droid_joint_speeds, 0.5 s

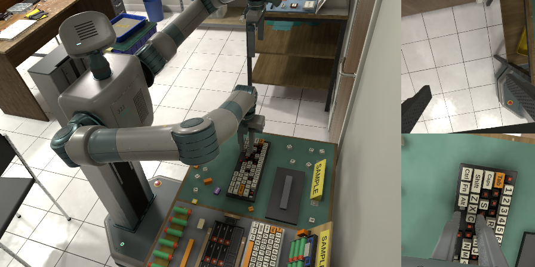R joints 106 0 -109 97 -76 70 0, 512 114 55, 0 0 -100, 100 4 0, 26. L joints 124 78 -95 109 107 -114 35, 445 506 267, 0 0 -100, 0 -100 0, 128. Torso joints 600. Base. Camera 767 -665 972, -35 62 -70, 92 38 -13

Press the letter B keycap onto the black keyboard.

[0.14, -0.11, 0.02, 0.44, -0.11, -0.21, 1.03, 0.80, 0.00, 0.00, 0.00, 0.00, 0.00, 0.00, 0.00, 0.00, 0.002, 0.000, 0.000, 0.000]
